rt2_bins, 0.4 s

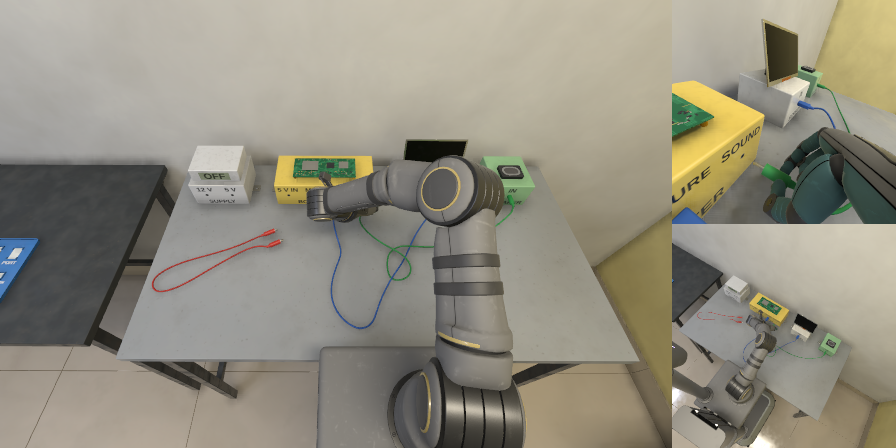R 548 89 32, 48 3 -87, 6 -100 0, 2, tips 15 28 90, 15 48 91, 5 37 53. Base. Head 0 54. Camera 13 159 707, 59 0 -81, 0 -100 0

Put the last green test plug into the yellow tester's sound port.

0 129 128 128 128 129 128 254 128 125 130 128 130 130 128 128 128 128 128 128 128 128
